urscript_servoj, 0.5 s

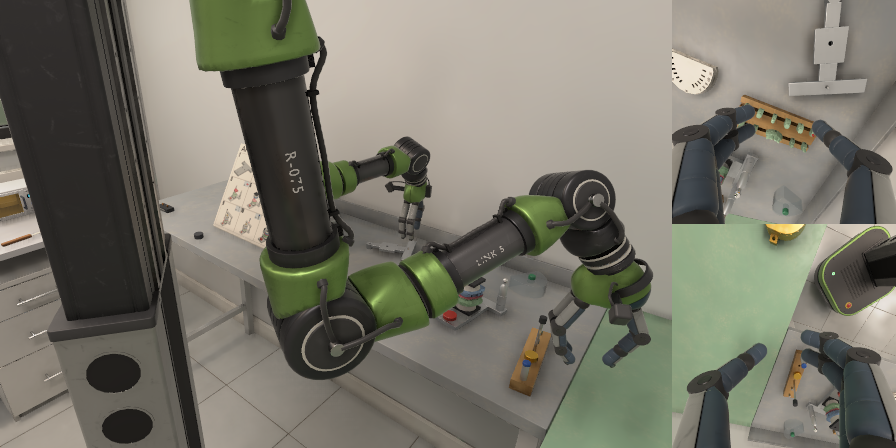R joints -6 1 111 -23 -79 -147, 519 -220 217, 0 0 -100, -86 50 0, 37, tips 0 -27 145, 12 26 147, -12 26 147. L joints 21 8 87 -18 -62 -149, 532 419 119, -2 -3 -100, 68 73 -4, 62, tips 0 40 146, 12 -39 146, -12 -39 147. Torso joints 826. Base. Camera 47 -609 639, 23 88 -41, 97 -25 0
servoj([-0.0983, 0.0259, 1.9394, -0.3968, -1.3848, -2.5605]) # right
rq_move(181) # right
set_thumb([0.000, -0.027, 0.145]) # right
set_index([0.012, 0.026, 0.147]) # right
set_middle([-0.012, 0.026, 0.147]) # right
servoj([0.3603, 0.1432, 1.5191, -0.3133, -1.0751, -2.6081]) # left
rq_move(130) # left
set_thumb([0.000, 0.040, 0.146]) # left
set_index([0.012, -0.039, 0.146]) # left
set_middle([-0.012, -0.039, 0.147]) # left
set_torso([0.826])
set_base([0.000, 0.000, 0.0000])

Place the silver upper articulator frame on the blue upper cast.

set_thumb([0.000, -0.028, 0.145]) # right
servoj([0.5483, 0.2264, 1.3502, -0.3162, -0.9812, -2.6184]) # left
rq_move(129) # left
set_index([0.012, -0.040, 0.146]) # left
set_middle([-0.012, -0.040, 0.147]) # left
